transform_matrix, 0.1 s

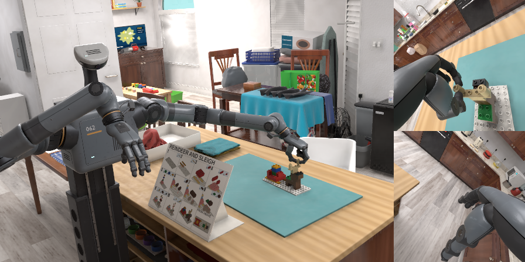R 494 -102 409, 0 0 -100, 100 0 0, 96, tips 17 -13 122, 29 106 123, 6 107 125, -18 107 121. L 446 755 130, 7 2 -100, -92 -39 -7, 3, tips 16 -32 107, 25 -57 109, 6 -45 63, -14 -43 56. Base. Camera 1529 -655 862, -75 58 -30, 63 77 -8
right matrix: 0.000 1.000 0.000 0.494 1.000 0.000 0.000 -0.102 0.000 0.000 -1.000 0.409; gripper: 0.096; thumb: 0.017 -0.013 0.122; index: 0.029 0.106 0.123; middle: 0.006 0.107 0.125; ring: -0.018 0.107 0.121
left matrix: 0.390 -0.918 0.068 0.446 -0.921 -0.390 0.016 0.755 0.012 -0.069 -0.998 0.130; gripper: 0.003; thumb: 0.016 -0.032 0.107; index: 0.025 -0.057 0.109; middle: 0.006 -0.045 0.063; ring: -0.014 -0.043 0.056
base: 0.000 0.000 0.000

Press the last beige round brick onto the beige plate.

right matrix: 0.000 1.000 0.000 0.495 1.000 0.000 0.000 -0.102 0.000 0.000 -1.000 0.409
left matrix: 0.390 -0.918 0.067 0.446 -0.921 -0.390 0.015 0.755 0.012 -0.067 -0.998 0.129; gripper: 0.000; thumb: 0.020 -0.047 0.100; index: 0.024 -0.041 0.099; ring: -0.013 -0.043 0.056
